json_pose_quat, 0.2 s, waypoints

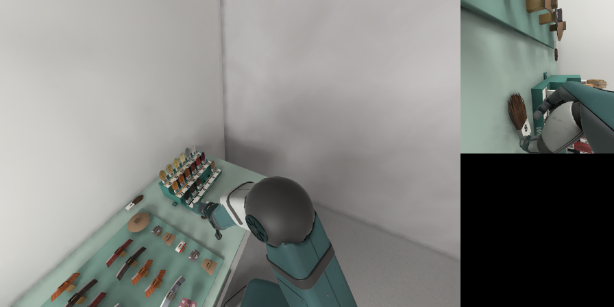R 304 502 26, 62 18 -77, -28 96 0, 20, tips 15 22 124, 15 71 125, 7 43 74. Base. Head 28 42. Camera 14 213 727, 66 35 -67, 47 -88 0
{"arm": {"position": [0.304, 0.502, 0.026], "rotation": [0.338, -0.134, 0.930, 0.049], "gripper": 0.020, "thumb": [0.015, 0.022, 0.124], "index": [0.015, 0.071, 0.125], "middle": [0.007, 0.043, 0.074]}, "base": [0.000, 0.000, 0.000], "head": [0.490, 0.732]}

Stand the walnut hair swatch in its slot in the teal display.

{"arm": {"position": [0.303, 0.502, 0.013], "gripper": 0.009, "thumb": [0.015, 0.030, 0.124], "index": [0.016, 0.064, 0.125]}, "head": [0.493, 0.732]}
